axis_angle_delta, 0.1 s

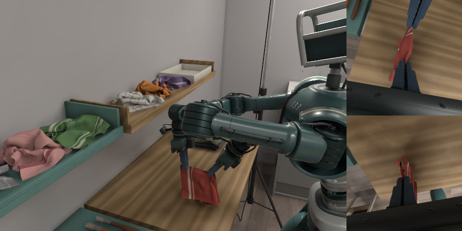R 477 57 962, -14 1 -99, -1 -100 -1, 2. L 370 58 960, 58 -1 -81, -2 -100 0, 3. Base. Camera 138 973 1509, 37 -87 -33, -92 -39 1

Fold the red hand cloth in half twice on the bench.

right position: 0.0 0.0 0.0; gripper: 0.0
left position: 0.0 0.0 0.0; gripper: 0.0
base: 0.0 0.0 0.0
